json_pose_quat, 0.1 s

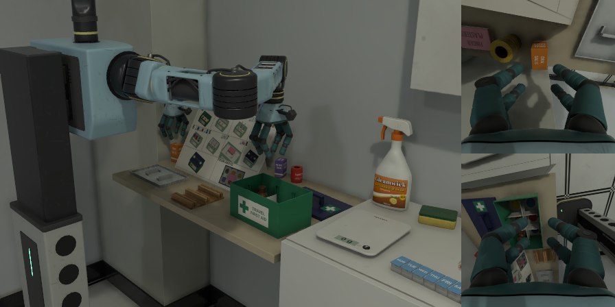R 375 -370 252, 0 0 -100, -99 17 0, 29, tips 19 -23 131, 19 23 131, -19 23 131, -19 -23 131. L 580 337 116, 2 10 -99, -99 -10 -3, 44, tips 19 30 131, 19 -30 131, -19 -30 131, -19 30 131. Base. Camera -615 -1256 669, 65 69 -31, 73 -69 0
{"right": {"position": [0.375, -0.370, 0.252], "rotation": [0.002, 0.645, -0.765, 0.002], "gripper": 0.029, "thumb": [0.019, -0.023, 0.131], "index": [0.019, 0.023, 0.131], "middle": [-0.019, 0.023, 0.131], "ring": [-0.019, -0.023, 0.131]}, "left": {"position": [0.580, 0.337, 0.116], "rotation": [0.045, -0.742, 0.668, 0.025], "gripper": 0.044, "thumb": [0.019, 0.030, 0.131], "index": [0.019, -0.030, 0.131], "middle": [-0.019, -0.030, 0.131], "ring": [-0.019, 0.030, 0.131]}, "base": [0.000, 0.000, 0.000]}

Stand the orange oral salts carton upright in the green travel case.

{"left": {"position": [0.579, 0.337, 0.112], "rotation": [0.046, -0.742, 0.668, 0.024], "index": [0.019, -0.030, 0.132], "middle": [-0.019, -0.030, 0.132], "ring": [-0.019, 0.030, 0.132]}}
